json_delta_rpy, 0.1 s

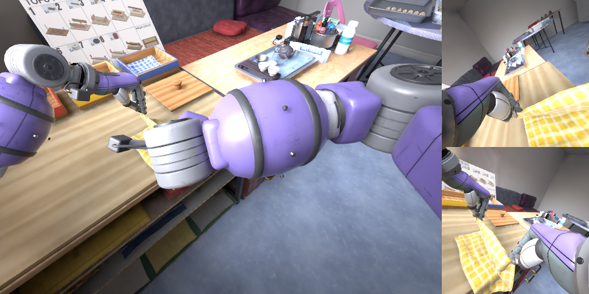R 485 84 96, 23 22 -95, 96 -22 18, 0, tips 11 47 122, 22 48 125, 2 53 127, -13 47 121. L 613 220 96, 10 -13 -99, -82 55 -15, 0, tips 10 -49 122, 22 -48 125, 1 -53 127, -12 -46 122. Base. Head 0 50. Camera 197 0 435, 64 0 -77, 0 -100 0

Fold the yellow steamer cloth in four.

{"right": {"position": {"x": 4.9, "y": -5.1, "z": 3.2}, "rotation": {"roll": 0.1, "pitch": 1.1, "yaw": 0.2}}, "left": {"position": {"x": 4.8, "y": -5.4, "z": 3.0}, "rotation": {"roll": 0.5, "pitch": 0.6, "yaw": -0.3}}}
